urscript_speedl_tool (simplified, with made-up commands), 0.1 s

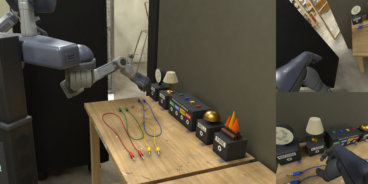R 51 559 1643, 15 87 48, 95 1 -32, 14, tips 15 26 124, 15 67 126, 7 44 74, -10 40 66, -21 39 60. L -541 333 1673, 0 100 0, -51 0 -86, 96, tips 15 12 123, 21 -106 124, 4 -106 125, -13 -107 122, -28 -104 102. Base. Camera 676, 1 33 94, 100 -2 0

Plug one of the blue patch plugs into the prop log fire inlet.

right: speedl(in_tool([0.016, -0.014, 0.045, 0.15, -0.01, -0.27]), a=5)
right: rq_move(217)
right: set_thumb([0.000, 0.000, 0.000])
right: set_index([0.000, 0.000, 0.000])
right: set_middle([0.000, 0.000, 0.000])
right: set_ring([0.000, 0.000, 0.000])
right: set_little([0.000, 0.000, 0.000])
left: speedl(in_tool([0.000, 0.000, 0.000, 0.00, 0.00, 0.00]), a=5)
left: rq_move(0)
left: set_thumb([0.000, 0.000, 0.000])
left: set_index([0.000, 0.000, 0.000])
left: set_middle([0.000, 0.000, 0.000])
left: set_ring([0.000, 0.000, 0.000])
left: set_little([0.000, 0.000, 0.000])
set_base([0.000, 0.000, 0.00])
